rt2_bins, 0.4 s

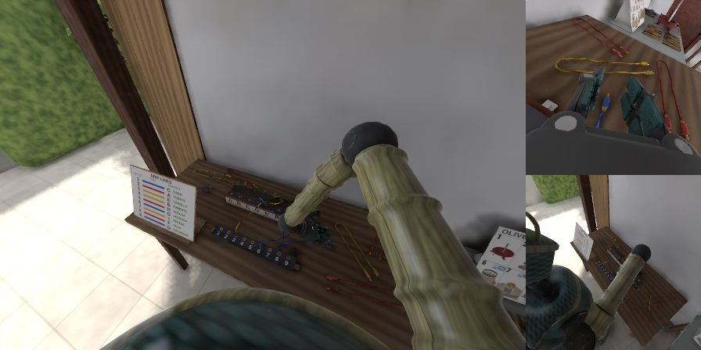R 643 -96 77, 27 -85 -45, -95 -30 0, 40. Base. Head 23 42. Camera 128 32 862, 69 29 -67, 39 -92 0

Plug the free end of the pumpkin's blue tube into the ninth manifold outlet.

0 128 126 120 124 127 133 182 128 128 128 128 128
